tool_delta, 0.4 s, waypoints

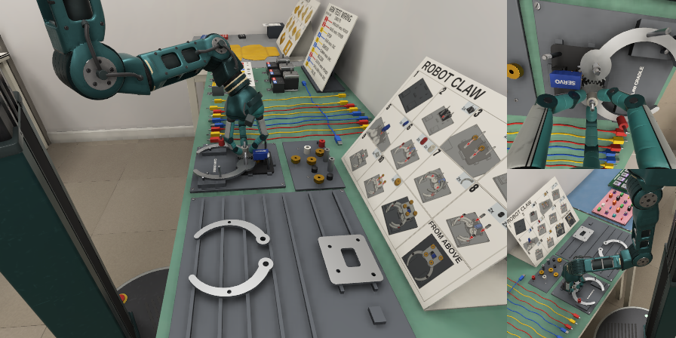R -30 408 668, -1 100 0, -94 -1 35, 20, tips 0 -18 152, 17 10 152, -16 9 152. Base. Camera 446, -1 58 81, 100 2 0

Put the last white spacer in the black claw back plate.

R495492461501500504504t500498500i501501500m498501500 B500500500
